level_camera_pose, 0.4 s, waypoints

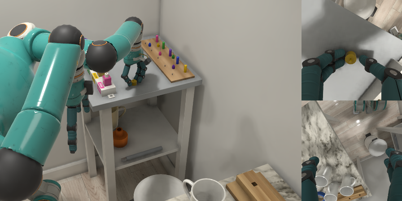R -170 606 691, 0 100 0, 0 0 100, 126, tips 0 -75 146, 12 74 147, -12 74 147. L -52 826 1223, 0 100 0, -68 0 -73, 27, tips 0 23 145, 12 -21 146, -12 -22 147. Base. Camera 847, 1 60 80, 100 -2 0
R458651423500600500500500600126t500500500i500500500m500500500 L487706556500600500432500427027t500500500i500500500m500500500 B500500500

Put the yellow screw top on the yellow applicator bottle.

L487707556500600500432500427026t500498500i500502500m500503500
